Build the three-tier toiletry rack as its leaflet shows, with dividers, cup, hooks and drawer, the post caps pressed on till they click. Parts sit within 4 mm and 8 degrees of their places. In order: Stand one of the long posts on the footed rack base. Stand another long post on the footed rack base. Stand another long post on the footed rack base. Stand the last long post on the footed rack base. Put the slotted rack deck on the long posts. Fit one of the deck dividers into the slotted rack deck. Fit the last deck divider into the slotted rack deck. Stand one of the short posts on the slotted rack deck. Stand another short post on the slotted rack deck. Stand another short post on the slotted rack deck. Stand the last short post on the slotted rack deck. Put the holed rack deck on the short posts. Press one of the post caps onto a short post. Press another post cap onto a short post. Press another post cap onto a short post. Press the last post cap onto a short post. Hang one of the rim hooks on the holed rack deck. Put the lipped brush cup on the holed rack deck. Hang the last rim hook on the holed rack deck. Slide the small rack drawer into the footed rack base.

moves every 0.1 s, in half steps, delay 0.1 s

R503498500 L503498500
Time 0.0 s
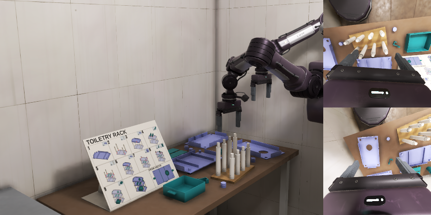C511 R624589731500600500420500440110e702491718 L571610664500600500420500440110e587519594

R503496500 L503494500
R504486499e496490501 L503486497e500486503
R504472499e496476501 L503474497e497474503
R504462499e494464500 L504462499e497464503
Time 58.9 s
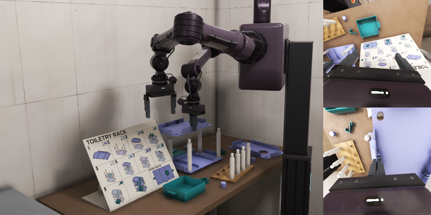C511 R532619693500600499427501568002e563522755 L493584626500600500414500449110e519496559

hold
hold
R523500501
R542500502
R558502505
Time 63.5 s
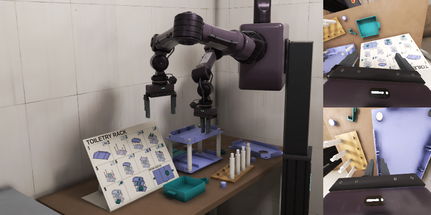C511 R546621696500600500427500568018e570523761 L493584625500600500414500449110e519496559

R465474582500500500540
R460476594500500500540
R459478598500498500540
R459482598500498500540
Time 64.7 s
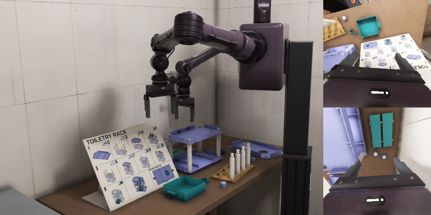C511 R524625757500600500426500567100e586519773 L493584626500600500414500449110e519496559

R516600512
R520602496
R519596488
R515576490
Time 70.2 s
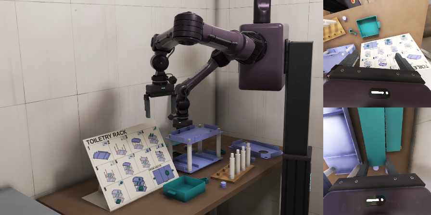C511 R522646750500599490432508573049e581532768 L494584628500600501412501452110e519496560

R503396492471524494500 L540504569511538503460
R506396489465528491500 L547504584514552504460e478488536
R511396477460532488500 L546504582518560505500e483490532
R518400460457532485500 L542504575521564508460
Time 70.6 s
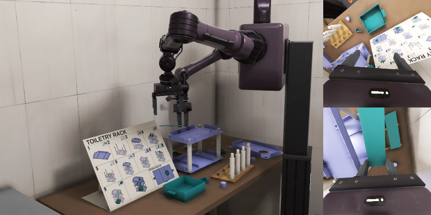C511 R523623747501594465450531581049e590524775 L503585645499599511401501487087e515495567

R531418435456532480500 L539504565521564511460
R540434416457530479500 L532502557520564514463
R548450406459528478500 L531502553519564515500
R550460402462524478500 L529502554519564518500e491502516
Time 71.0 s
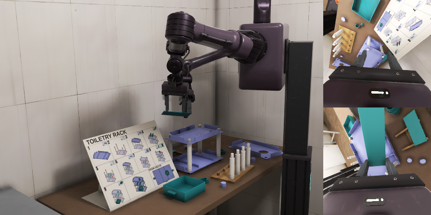C511 R531608731503578437476562575049e600525778 L511586658499597526407489536047e513496570

R548464404467520481500 L529502554520562522500e492500515
R549468408471516483500 L529502554521562524500e492504515
R548478412477512486500 L531504556520562525500
R543488422482508489500 L532504560520560528500
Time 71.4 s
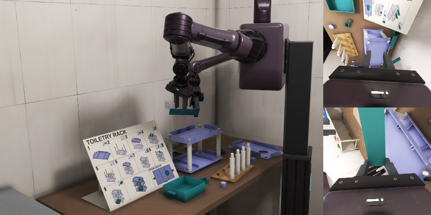C511 R541601711503562422494578562049e609530780 L517587671498591541438467571036e511496574

R529506448489504494500 L537506569518558529500
R514520474493504495500 L538508576518556532500e478506560
R506516489e493504498 L539514583517550531500e477508574
L539520580514540525500e478516578
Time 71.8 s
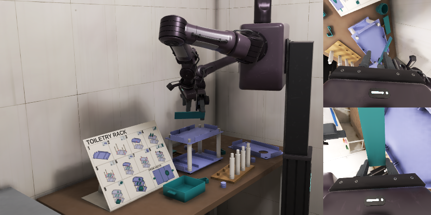C511 R545604703503557418499582557049e611532779 L525589688498585553482448583036e506498587

L528524561510526518500e485520567
L512524535505512509500
L505514512503504503500
hold
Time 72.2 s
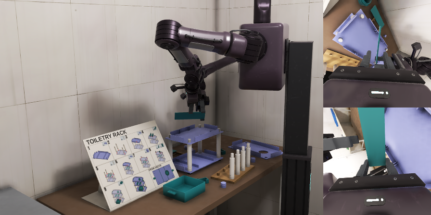C511 R545604704503557418499582557049e611532779 L529594698498582557497443582036e504501597

hold
hold
hold
hold
hold
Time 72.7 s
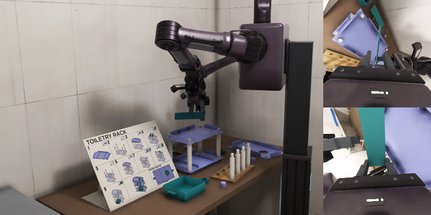C511 R545604703503557418499582557049e611532779 L529594698498582557497443582036e504502597

L499498496
L498498494
hold
hold
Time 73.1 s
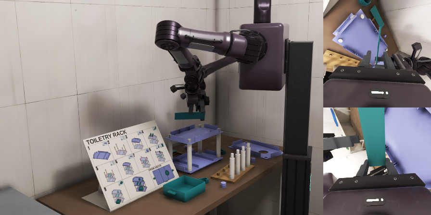C511 R545604704503557418499582557049e611532779 L529594697498582557497443582036e504501596

hold
L502516511
L503534524
L504538526
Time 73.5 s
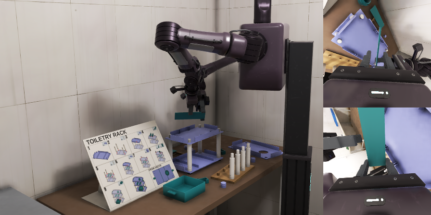C511 R545604703503557418499582557049e611532779 L529598700498582557497443582036e503504600

L503532521
L501518510
hold
hold
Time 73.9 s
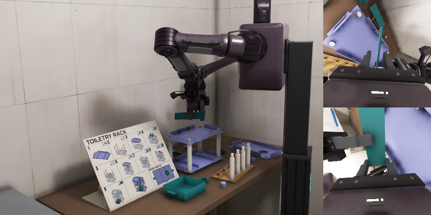C511 R545604704503557418499582557049e611532779 L529603704498582557497443582036e502508604

L502498496501500501464
L501498499
hold
hold
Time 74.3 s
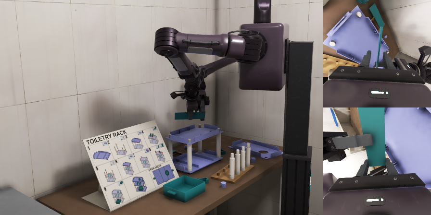C511 R545604704503557418499582557049e611532779 L529602703497582557497442582035e502508604

hold
hold
hold
hold
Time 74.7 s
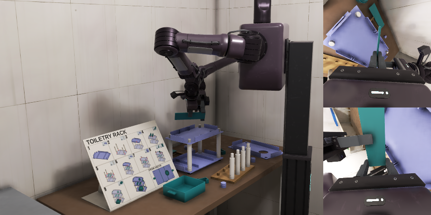C511 R545604703503558418499582558049e611532779 L529602704497582558497442582003e502508604

hold
hold
R501498499499500501523
hold
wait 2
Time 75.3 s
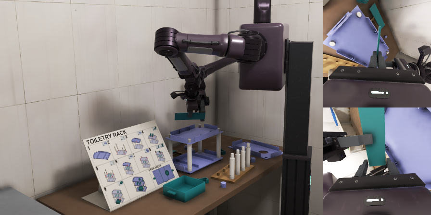C511 R545604704503557418498582557069e611532779 L529603703497582557497443582003e502508604

hold
hold
R501492507503500500500
R500480524504500502500
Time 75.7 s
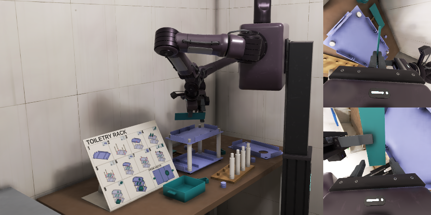C511 R545603704503558418498582558072e611531780 L529603703497582557497443582003e502508604

R492464539515496505500
R486448550533490513500
R480442550548484518500
R479446543558478518500
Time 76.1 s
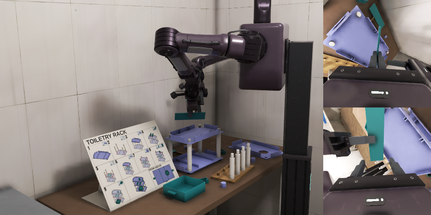C511 R542594715502575434487566574072e612523781 L529602704497582557497443582003e502508604

R477450537563474516500e441442494
R474450534563474516500e434422486 Le500496500
R475446535562474512500e432404478
R475438538558474508500e430390463
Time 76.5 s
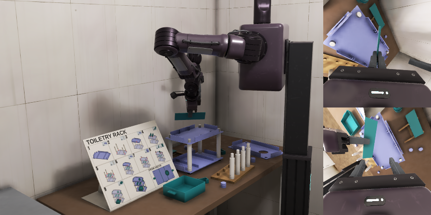C511 R536582724501597475465524591072e599507778 L528602704497582558497442582003e502507604

R475440535547480504500e446400460
R480450526530488503500e467426465
R491470514517492501500e480458478
R498486504e489480488
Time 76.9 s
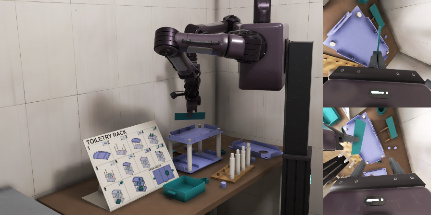C511 R532572730500600500455500589072e592490771 L529602703498582558497442582003e502507604

Re493496495
R501500499
hold
B502499495
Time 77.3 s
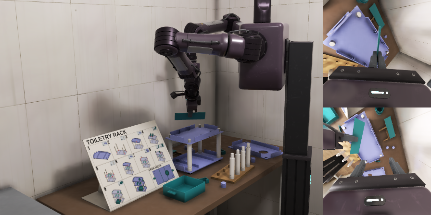C511 R532572730500600500454500589072e592490771 L529602703497582557497442582003e502507604

B509498482
B519496465
B526493451
B530492443
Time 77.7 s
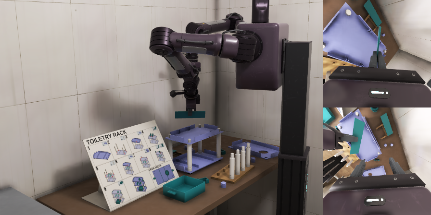C511 R535571741500600501463499593072e598490777 L529602715503582558505442581003e493507620

B530492442
B526493449
B519495462
B510497481
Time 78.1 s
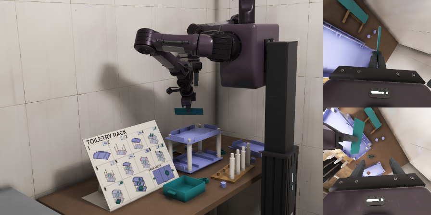C511 R540572763500600500478500598072e609490786 L530603737512582556518443580003e481507647

hold
hold
hold
hold
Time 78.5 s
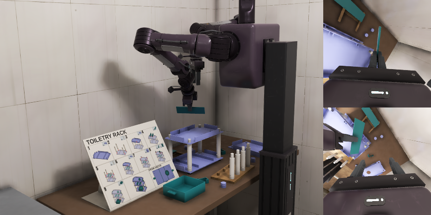C511 R542571761500600501479499598072e610490787 L532602736512582557518442580003e480507648

hold
hold
hold
hold
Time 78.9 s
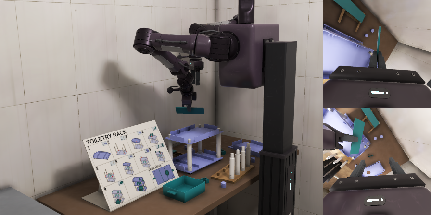C511 R541572763500600500479500598072e610490787 L531603738512582556518443580003e480507648

hold
L502500493499502501500
L511504479493508507500
L523506463482514513500
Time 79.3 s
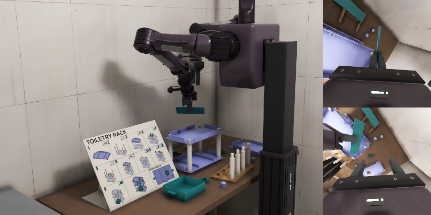C511 R541572762500600500479500598072e610490787 L532603736512583554522445581003e481506649

L528510453470524521500
L528512451462534526500
L527514449455538524500e549462585
L524516452455540521500e556468584
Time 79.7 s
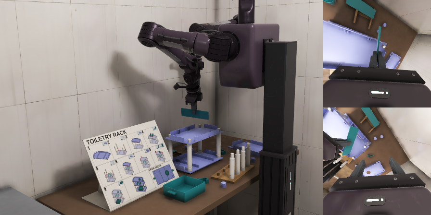C511 R541572762500600500479500598072e610490787 L538606725506596527549474583003e488499664

L523524453459536517500
L521532457465530512500
L513534472480518504500
L504532486491506502500
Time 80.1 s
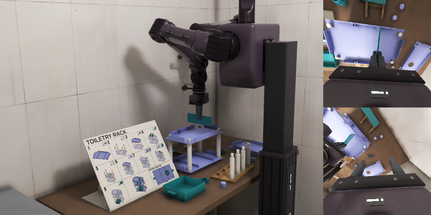C511 R542572763500600500479500598072e609490787 L542612717500600502567499574003e497498677

L500520494499502501500
hold
hold
L502498496
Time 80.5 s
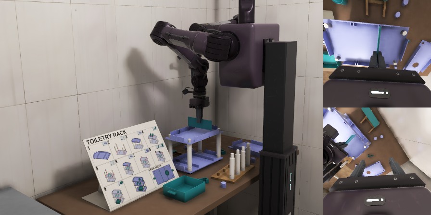C511 R541572763500600500479500598072e609490787 L542615717500600501568500573003e498500678

hold
hold
hold
L499500499
L500500500500498500500
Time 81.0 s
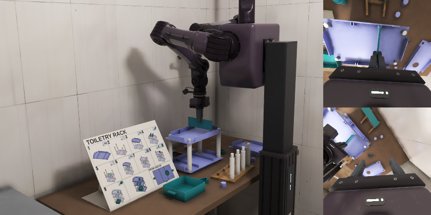C511 R541572763500600500479500598072e610490787 L542615717500600501568500573003e498500678

L501502499
L501506499
L500510497
L500510497
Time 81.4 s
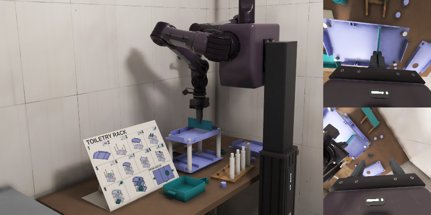C511 R541572763500600500479500598072e610490787 L542617717500600500568500574003e498501679

L500508497500500500500
L500508497
L500510497
L500510497
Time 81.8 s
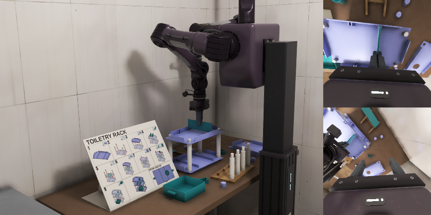C511 R541572763500600500479500598072e610490787 L542619717500600500568500574003e499503679

L502508496
L502508496
L500510497
L500510497
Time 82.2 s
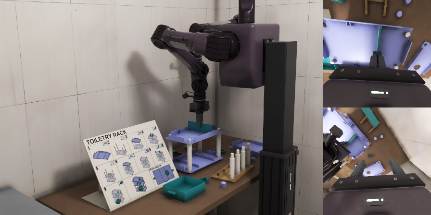C511 R541572763500600500479500598072e609490787 L542621717500600500568500574003e499505680

L500506497
L500498497
hold
hold
hold
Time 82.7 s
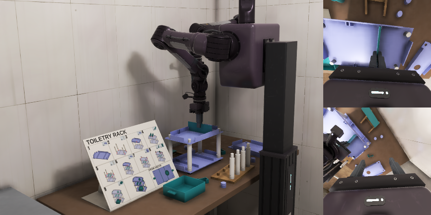C511 R541572763500600500479500598072e609490787 L542622717500600500568500574003e499505680

hold
hold
L500500497500500500519
hold
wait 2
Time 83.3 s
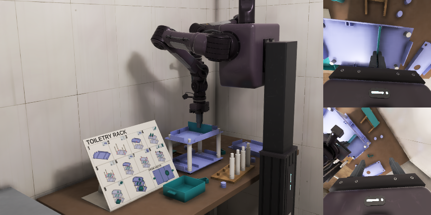C511 R541572763500600500479500598072e609490787 L542622717500600500568500574004e499505680

hold
hold
R499506496 L502492496
R489526494500498500500e481492493 L502472496
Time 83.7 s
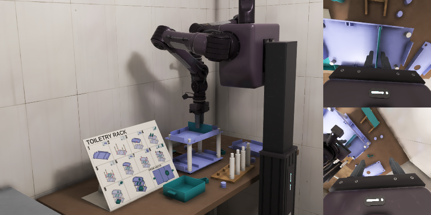C511 R541572763500600500479500598072e609490787 L542621717500600500568500574022e499505680

R478550490500494500503e462488488 L495456494500498500500
R467572490500490500500e445510490 L478450482500494500500
R460588488501486501500e437532492 L459448469500490500500
R458594486501484501500 L440452457500484500500
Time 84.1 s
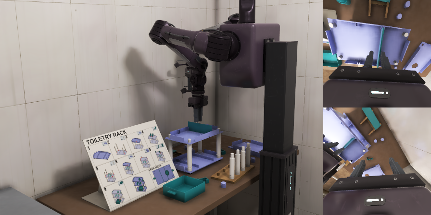C511 R534588761500600500472500596074e599492785 L537611714500600500564500577022e494497673

R458596486500480500500 L429456448500476500500
R458596486500476500500 L424458442500470500500
R458596486500474503500 L425462443499466499500
R460596488500472503500 L432468448499466499500e477480414
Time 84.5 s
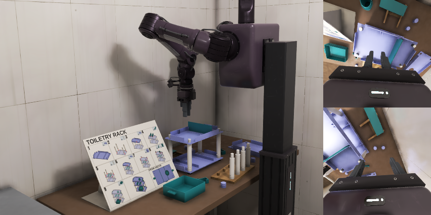C511 R525610759501600500456500590075e585503781 L521602703500600500546500589022e485491652

R460596488501472501500 L436472452499464501500e483484421
R460596488501474501500 L439472455499464501500e488488423
R460596488499474501500 L439474455500464500500e493492423
R460596488499478501500 L436474455500464500500
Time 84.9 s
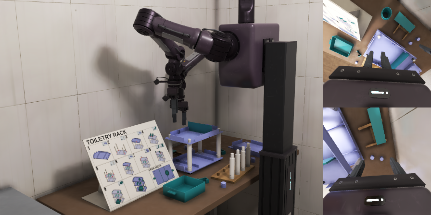C511 R515632756501600500438501579075e572516773 L506595692500600500520500598022e482488633

R458594489501482501500e456584448 L432472451500464500500e495514413
R461590489501484501500e465590443 L427468445500466500500e500522409
R467582490500488503500e474586440 L423468443499470501500
R476562492500492503500e479570446 L425468446499476501500
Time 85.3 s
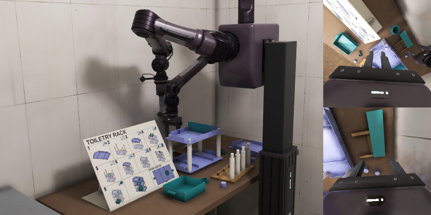C511 R506652754500600500429500571075e564534761 L489589681500600501494499600022e483490612

R486538496e487548458 L435472451499482501500
R497516500e494526478 L453478465499488501500
R503502500500500500500 L471486480500492500500
L488492492
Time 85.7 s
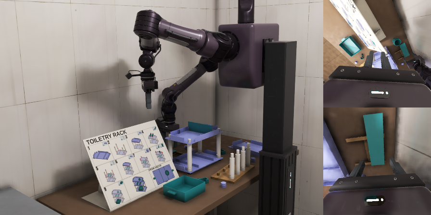C511 R504657753500600500428500570075e562540756 L478585673500600501484499599022e485491603

L499496499499500501500
hold
hold
hold
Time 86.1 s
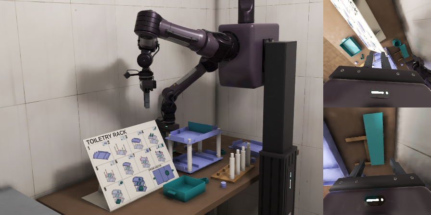C511 R504657753500600500428500570075e562540756 L477584672500600500483500599022e486491602

hold
R506498500 L506498500
L505498503
hold
R504498502
hold
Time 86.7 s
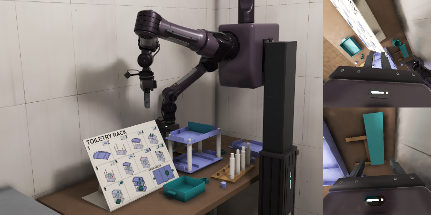C511 R504657753500600500428500570075e562540756 L477584673500600500483500599022e486491603

hold
R504506499
R506520500
R506530500
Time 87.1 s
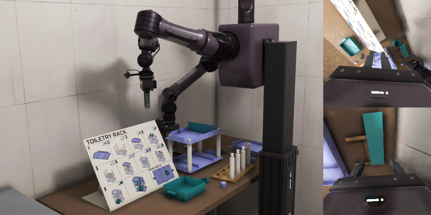C511 R504659754500600500428500570075e562542755 L477584672500600500483500599022e486491603

R504532502e502538469
R504528502e503538468
R506524500
R504514499
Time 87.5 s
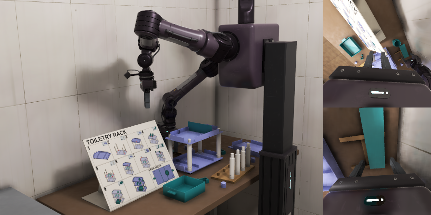C511 R504666754500600500428500570075e562549749 L477584672500600500483500599022e486491602

R504504499
hold
R506498500501500501460
R506498500501500501460
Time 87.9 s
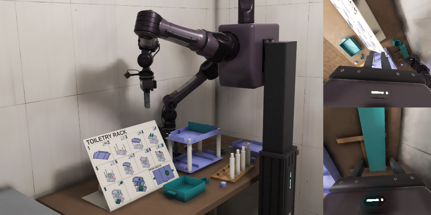C511 R504667754500600500428500569075e562549748 L477584672500600500483500599022e486491603

R504498502500500500460
R504496499500500500460
R506496498500500500460
R504496502499500501490
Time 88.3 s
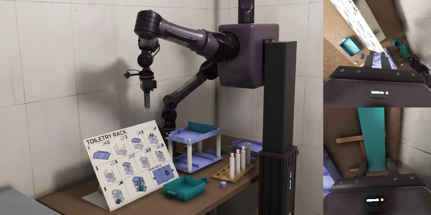C511 R504667754500600501428500569049e562549748 L477584672500600500483500599022e486491603

R504498499499500501490
R504498499500500500490
hold
hold
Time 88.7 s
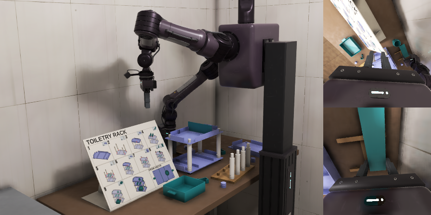C511 R504667754500600500428500569049e562549748 L477584673500600500483500599022e486491603

hold
hold
hold
R506476500 L523494517504502499514
R507450499497504500500 L545490538513506497500
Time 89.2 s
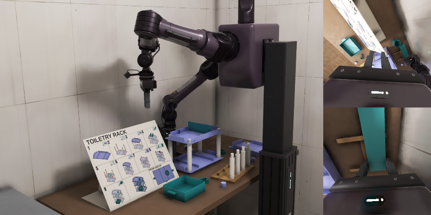C511 R504666754500600500428500569049e563548750 L479584674501600502484498599022e486491603

R512426495491512502500 L565486558523512496500
R515410487486518502500 L578484570536518495500
R520400477480524502500 L585482577548524494500e508528461
R526400469474532501500 L585482580558528496500e511540450
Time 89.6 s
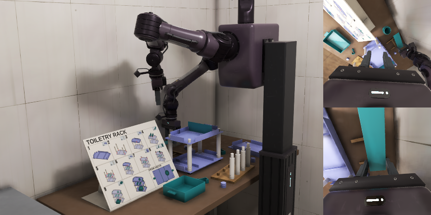C511 R507647751498600491438506578049e570536767 L495581689506596527496473596036e486495598

R529402463467538499500 L583482581561526499500e509548459
R532406458462544496500 L582482583558524499500e503552476
R535408455458548492500 L577486581549518502500
R540410454455548489500 L568494576537512502500
